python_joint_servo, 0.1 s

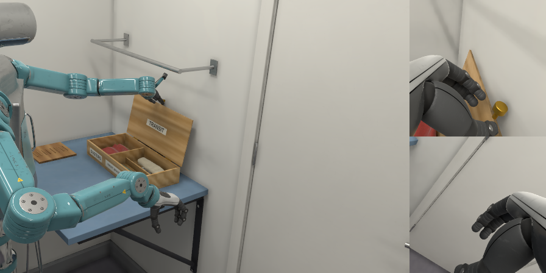R joints 33 60 -42 106 47 -45 23, 515 -299 962, 16 6 -99, 94 31 17, 52, tips 15 13 124, 21 80 125, 4 80 125. L joints 71 31 -56 59 2 -96 149, 662 468 1105, 68 36 -64, 46 -89 0, 34, tips 15 -22 125, 21 -71 126, 5 -72 125. Torso joints 390. Base. Camera 191 -1362 1675, 34 87 -36, 94 -33 9
right.servo_j([0.579, 1.041, -0.726, 1.848, 0.813, -0.784, 0.393])
right.gripper.move(0.052)
right.move_thumb(0.015, 0.013, 0.124)
right.move_index(0.021, 0.080, 0.125)
right.move_middle(0.004, 0.080, 0.125)
left.servo_j([1.236, 0.539, -0.979, 1.032, 0.040, -1.675, 2.592])
left.gripper.move(0.034)
left.move_thumb(0.015, -0.022, 0.125)
left.move_index(0.021, -0.071, 0.126)
left.move_middle(0.005, -0.072, 0.125)
torso.move(0.390)
base.move(0.000, 0.000, 0.000)

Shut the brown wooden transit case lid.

right.servo_j([0.579, 1.041, -0.726, 1.847, 0.814, -0.783, 0.392])
left.servo_j([1.266, 0.490, -0.982, 0.921, 0.026, -1.642, 2.597])
